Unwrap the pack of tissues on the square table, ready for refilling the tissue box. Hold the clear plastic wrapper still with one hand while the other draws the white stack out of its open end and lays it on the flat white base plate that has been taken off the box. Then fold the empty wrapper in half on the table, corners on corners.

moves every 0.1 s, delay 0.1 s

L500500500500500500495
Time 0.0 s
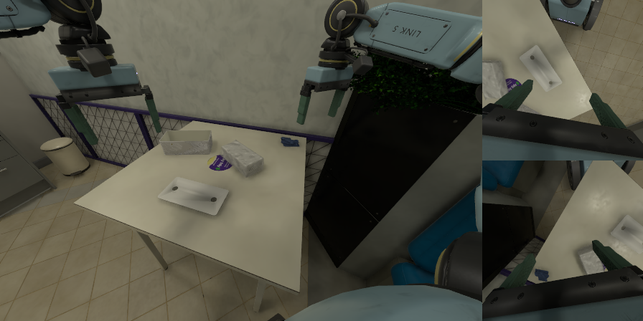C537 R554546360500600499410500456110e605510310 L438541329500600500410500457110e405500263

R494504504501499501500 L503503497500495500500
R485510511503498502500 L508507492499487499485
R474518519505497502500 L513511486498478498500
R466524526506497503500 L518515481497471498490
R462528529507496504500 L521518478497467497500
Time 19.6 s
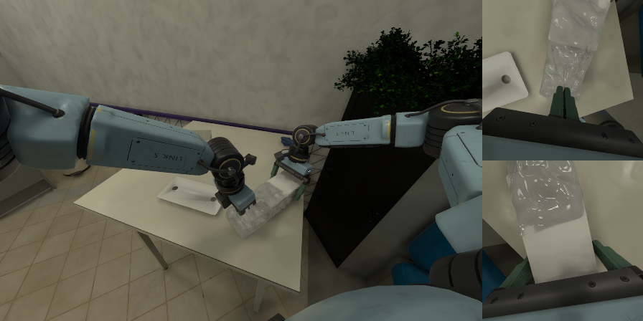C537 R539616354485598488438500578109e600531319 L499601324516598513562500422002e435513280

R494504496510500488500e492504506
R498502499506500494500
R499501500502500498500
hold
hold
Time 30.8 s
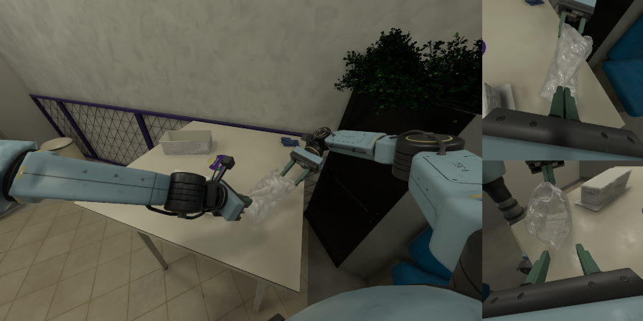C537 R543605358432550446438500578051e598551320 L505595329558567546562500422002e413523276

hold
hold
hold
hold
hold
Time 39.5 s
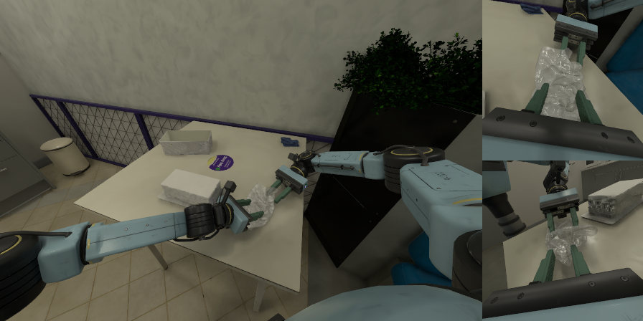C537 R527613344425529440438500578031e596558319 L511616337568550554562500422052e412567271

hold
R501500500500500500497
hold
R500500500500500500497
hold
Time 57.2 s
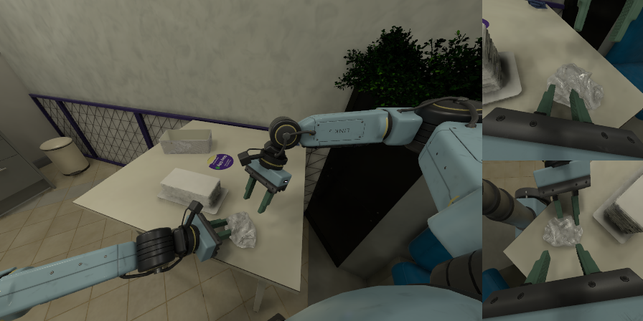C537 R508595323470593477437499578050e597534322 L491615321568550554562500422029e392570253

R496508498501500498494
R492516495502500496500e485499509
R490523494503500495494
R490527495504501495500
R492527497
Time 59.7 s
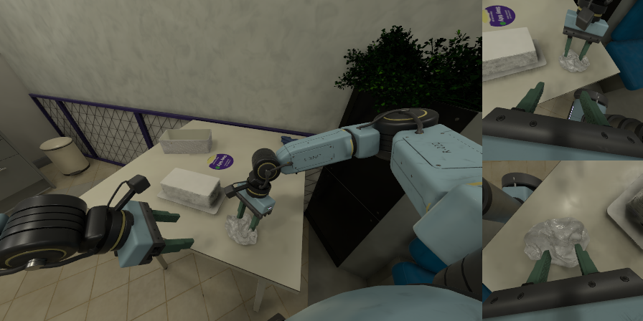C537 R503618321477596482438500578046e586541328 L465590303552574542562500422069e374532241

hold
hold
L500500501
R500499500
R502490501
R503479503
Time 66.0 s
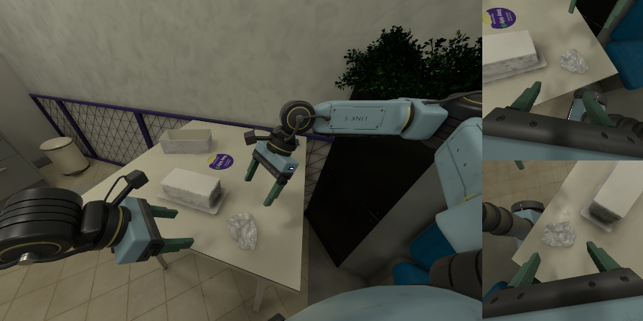C537 R510585326464591481454500589089e602530318 L465587303552574542562500422080e374533241

hold
hold
hold
hold
hold
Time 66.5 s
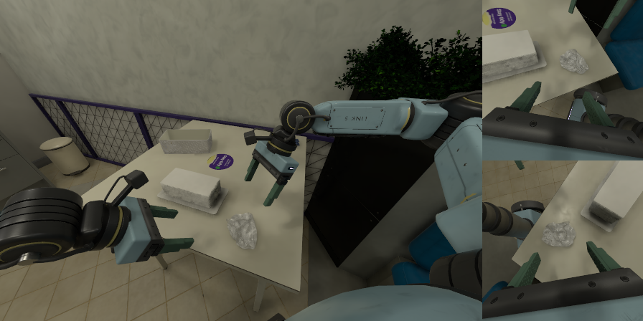C537 R510585326464591481454500589089e602530318 L465587303552574542562500422080e374533241

done
